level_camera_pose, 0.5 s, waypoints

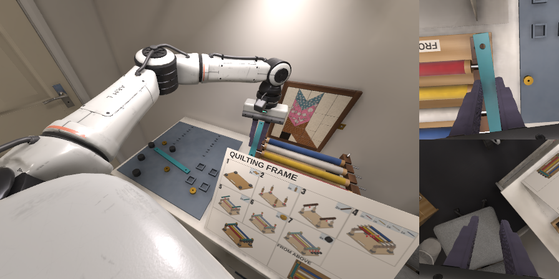R 437 228 -126, 0 100 0, -21 0 98, 34. L 177 362 405, 0 100 -1, -91 0 41, 21. Base. Head 40 40. Camera 552, 0 64 76, 100 0 0
R609557219500600500479500598034 L544591351500600499409500541021 B500500500 E500500

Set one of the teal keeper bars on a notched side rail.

L549594350500600500413500548000
